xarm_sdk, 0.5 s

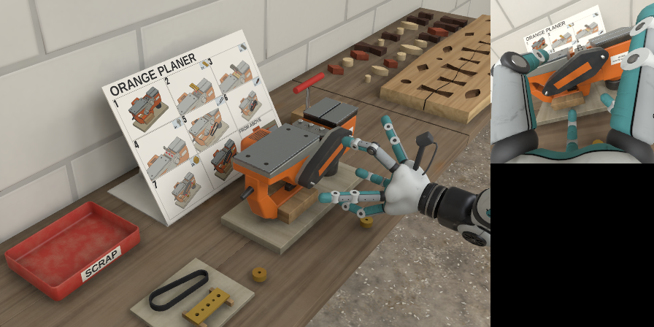R 622 -410 129, 100 -1 0, -1 -29 -96, 114, tips 0 -68 147, 112 -37 130, 37 51 147, -38 52 147, -111 -36 131. Base. Camera 238 385 698, 53 -65 -54, -78 -63 0
arm.set_servo_cartesian([622.4, -409.6, 129.3, -90.2, -16.8, -90.4])
arm.set_gripper_position(614)
arm.move_thumb(0.0, -67.8, 147.1)
arm.move_index(112.3, -36.8, 129.7)
arm.move_middle(37.0, 51.0, 146.8)
arm.move_ring(-37.7, 52.1, 147.3)
arm.move_little(-111.3, -35.9, 130.7)
base.move(0.0, 0.0, 0.0)

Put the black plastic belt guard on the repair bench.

arm.set_servo_cartesian([622.8, -409.5, 129.0, -90.3, -16.8, -90.4])
arm.set_gripper_position(419)
arm.move_thumb(0.0, -52.7, 147.1)
arm.move_index(112.6, -36.9, 129.4)
arm.move_middle(24.4, 33.5, 146.8)
arm.move_ring(-25.4, 35.6, 147.3)
arm.move_little(-112.7, -36.2, 129.7)
base.move(-0.1, 0.0, 0.0)
